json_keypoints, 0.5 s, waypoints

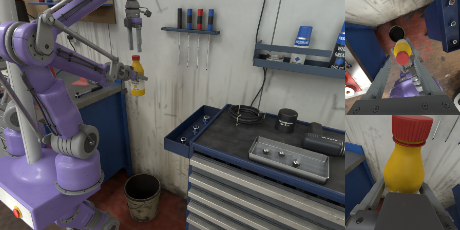R 446 -56 1085, 88 22 -42, 24 -97 0, 69. L 430 -60 1236, 0 0 -100, -26 -97 0, 56. Camera -404 -792 1451, 75 47 -46, 53 -85 1
{"right": {"points": [339.8, -81.7, 1134.9, 434.9, -12.6, 1084.6, 456.3, -98.6, 1084.9]}, "left": {"points": [430.3, -59.9, 1356.4, 420.1, -96.4, 1236.4, 439.6, -23.0, 1236.4]}}

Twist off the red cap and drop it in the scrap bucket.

{"right": {"points": [339.5, -81.7, 1135.1, 435.6, -16.0, 1084.9, 455.2, -95.4, 1085.2]}, "left": {"points": [428.9, -58.1, 1321.1, 418.7, -94.7, 1201.1, 438.2, -21.2, 1201.1]}}
